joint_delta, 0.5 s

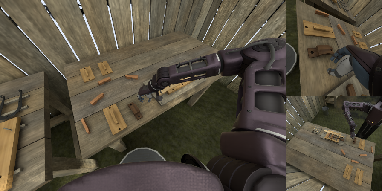R joints 104 38 -123 119 81 -35 14, 411 -39 79, -5 -12 -99, 35 93 -14, 25, tips 12 20 104, 20 58 105, 5 58 105, -8 34 55, -18 33 50. Torso joints 646. Base. Camera 122 -5 537, 58 -4 -82, -7 -100 0

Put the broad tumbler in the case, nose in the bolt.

R500500500499501500499501t500500500i500500500m500500500r500500500l500500500 B497537477
